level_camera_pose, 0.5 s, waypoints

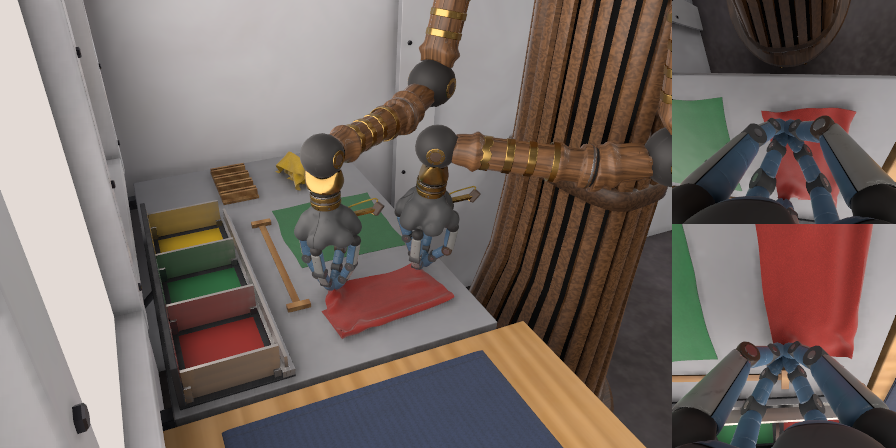R -23 747 945, 4 100 -4, -41 -2 -91, 1, tips 0 -12 180, 9 -1 181, -1 9 180, -13 1 180. L 170 748 1018, -4 99 10, 91 8 -40, 0, tips 0 11 177, 9 1 182, -3 -5 181, -15 2 177. Base. Camera 794, -1 54 84, 100 2 0
R494687486504600496459498409001t500500500i500500500m500500500r500500500 L543687504496599510591508460000t500500500i500500500m500500500r500500500 B500500500

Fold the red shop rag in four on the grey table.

R495684485505600497459499409000t500514492i478501486m500480487r522498487 L543684503495599513591510460000t500495501i497499497m503499498r506497502
